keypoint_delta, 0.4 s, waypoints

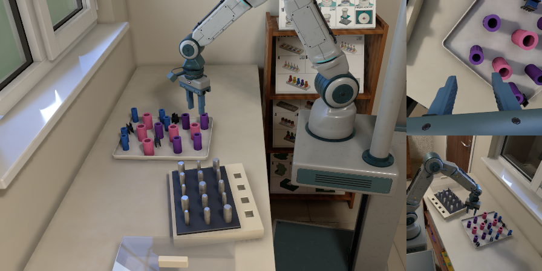R -56 666 1245, 0 100 0, -67 1 75, 46. Base. Camera 841, -2 53 85, 100 5 0

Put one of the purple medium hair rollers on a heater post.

R498579503502499504497499499 B500500500
